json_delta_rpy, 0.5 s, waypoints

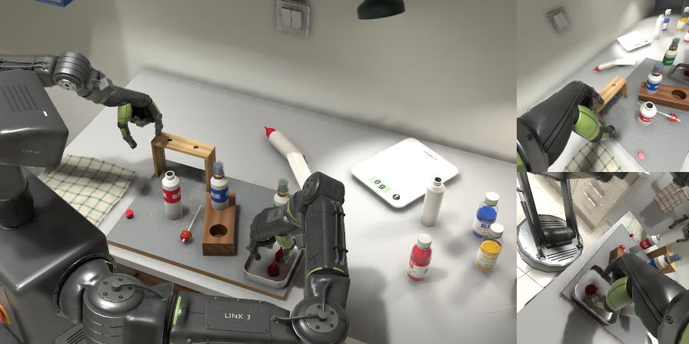R 429 -190 67, 7 -1 -100, -52 85 -4, 23, tips 15 21 124, 15 75 126, 6 43 73, -10 40 64, -22 39 57. L 420 187 178, -3 -34 -94, -100 9 0, 32, tips 15 -14 124, 15 -80 125, 7 -43 74, -10 -40 66, -22 -39 60. Base. Camera -291 -846 1187, 53 51 -67, 69 -72 0

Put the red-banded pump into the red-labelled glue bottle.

{"right": {"position": {"x": -34.5, "y": 79.4, "z": 45.9}, "rotation": {"roll": 2.7, "pitch": -11.8, "yaw": 1.4}, "grip": 0.08, "thumb": {"thumb_x": 0.9, "thumb_y": 12.1, "thumb_z": -2.4}, "index": {"index_x": 1.1, "index_y": -13.2, "index_z": -2.5}, "middle": {"middle_x": 0.1, "middle_y": 0.2, "middle_z": -1.8}, "ring": {"ring_x": 0.0, "ring_y": 0.2, "ring_z": -1.4}, "little": {"little_x": 0.6, "little_y": 0.5, "little_z": -0.1}}, "left": {"position": {"x": -0.3, "y": 0.7, "z": -0.2}, "rotation": {"roll": 0.0, "pitch": -0.3, "yaw": -0.1}, "thumb": {"thumb_x": 0.1, "thumb_y": -0.1, "thumb_z": 0.0}, "index": {"index_x": 0.0, "index_y": 0.1, "index_z": 0.0}, "middle": {"middle_x": 0.0, "middle_y": -0.2, "middle_z": -0.3}, "ring": {"ring_x": 0.0, "ring_y": 0.1, "ring_z": 0.0}, "little": {"little_x": 0.7, "little_y": -0.1, "little_z": -0.6}}}
